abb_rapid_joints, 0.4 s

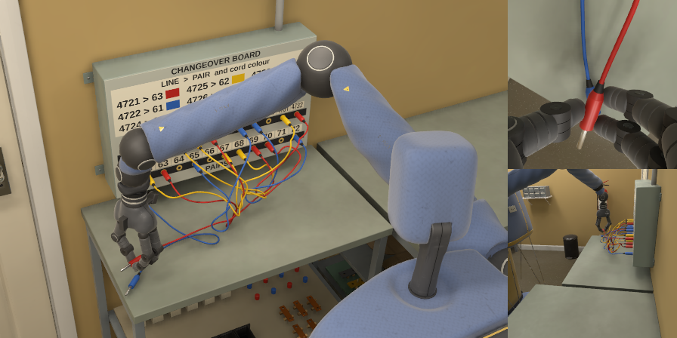R joints 114 -4 -120 85 -57 28 -28, 758 227 73, -2 5 -100, -87 -49 0, 9, tips 0 -18 176, 15 17 178, -15 11 177. Torso joints 596. Base. Camera -484 616 1312, 69 -40 -60, -48 -88 3
MoveAbsJ [114.5,-4.2,-120.0,85.1,-56.8,28.0,-27.9], vmax, fine, tool0;
g_MoveTo 9.4;
Set_thumb [0.0,-17.5,175.6];
Set_index [15.2,17.3,177.6];
Set_middle [-15.2,11.5,177.5];
Set_torso [595.8];
Set_base [0.0,0.0,0.0];

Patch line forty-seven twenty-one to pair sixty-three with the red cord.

MoveAbsJ [116.2,-0.9,-116.3,82.1,-63.7,29.7,-7.8], vmax, fine, tool0;
g_MoveTo 0.0;
Set_thumb [0.0,1.9,167.2];
Set_index [15.2,1.5,171.7];
Set_middle [-15.2,-3.0,171.1];
Set_base [0.0,0.1,0.0];
